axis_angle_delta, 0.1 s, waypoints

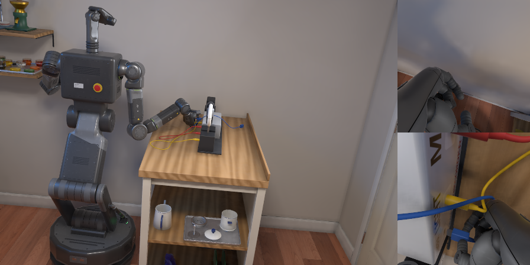R 303 -573 57, 90 -44 -8, -6 5 -100, 1, tips 18 35 107, 19 57 109, 6 45 63, -10 43 56, -22 42 51. L 445 103 162, -1 -54 -84, -66 -63 41, 10, tips 17 -29 106, 17 -65 108, 6 -43 74, -10 -40 66, -22 -39 60. Base. Camera -1966 -690 812, 94 4 -35, 8 -99 9

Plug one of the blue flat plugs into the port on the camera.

right position: 0.0 -0.7 0.0; rotation: -0.96 -0.03 0.29 0.9; thumb: 0.3 2.6 -1.9; index: 0.6 -2.6 -2.1; middle: 0.0 -0.1 0.1; ring: 0.0 0.0 0.0; little: 0.1 -0.1 0.0
left position: 0.0 0.0 0.0; rotation: -0.02 -0.32 0.95 0.5; gripper: 1.0; thumb: 0.0 0.0 -0.1; index: 0.0 0.0 0.0; middle: 0.0 0.0 0.0; ring: 0.0 -0.1 -0.1; little: 0.0 0.0 0.0
base: 0.0 0.0 0.0
